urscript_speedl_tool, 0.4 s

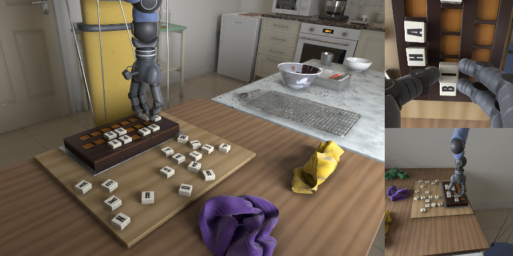R -130 392 858, 0 100 -1, -73 1 69, 24, tips 0 -24 177, 15 22 179, -15 22 178. Base. Camera 475, 2 46 89, 100 -4 0

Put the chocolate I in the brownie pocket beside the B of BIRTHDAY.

speedl(in_tool([0.000, 0.003, 0.022, 0.00, 0.00, 0.00]), a=5)
rq_move(240)
set_thumb([0.000, 0.000, 0.000])
set_index([0.000, 0.000, 0.000])
set_middle([0.000, 0.000, 0.000])
set_base([0.000, 0.000, 0.000])
